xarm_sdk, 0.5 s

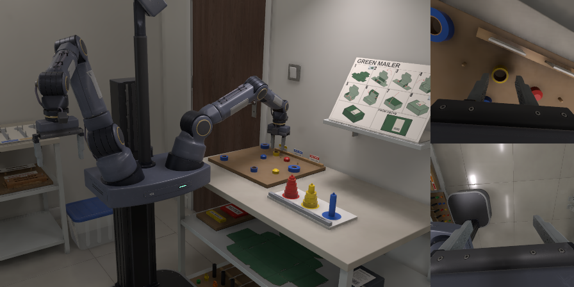R 280 -428 327, 0 0 -100, 0 -100 0, 110. L -29 779 66, 0 -1 -100, 95 31 0, 48. Base. Camera 1526 -768 754, -77 56 -30, 59 81 1
right.set_servo_cartesian([280.4, -427.6, 327.1, -179.9, 0.1, 0.0])
right.set_gripper_position(850)
left.set_servo_cartesian([-29.1, 778.8, 65.7, -179.8, 0.4, 108.3])
left.set_gripper_position(367)
base.move(0.0, 0.0, 0.0)

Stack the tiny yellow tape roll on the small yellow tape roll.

right.set_servo_cartesian([280.8, -428.0, 326.8, -179.9, 0.1, 0.0])
left.set_servo_cartesian([-30.0, 780.1, 65.3, -179.9, 0.1, 108.3])
base.move(-0.1, 0.0, 0.0)
